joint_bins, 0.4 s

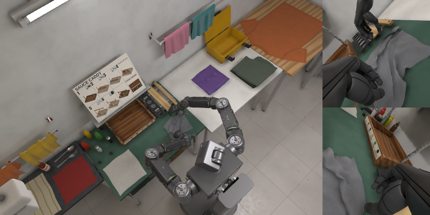R joints 75 38 -101 68 113 -31 -39, 623 -171 80, 4 5 -100, 61 79 6, 27, tips 12 20 105, 18 59 105, 3 59 105, -10 60 102, -23 61 92. L joints 78 5 -114 101 31 -77 108, 448 -84 75, 5 -1 -100, -99 13 -5, 6, tips 13 -32 103, 18 -50 105, 3 -50 105, -10 -48 103, -23 -50 92. Torso joints 778. Base. Camera -107 329 1821, 43 -23 -87, -63 -77 -10

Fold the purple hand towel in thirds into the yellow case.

168 161 71 182 55 162 248 85 128 128 128 128 128 128 128 128 128 128 128 128 128 128 128 140 144 125 119 118 174 95 0 128 130 129 128 128 129 128 129 128 128 128 128 128 128 128 128 128 128 128
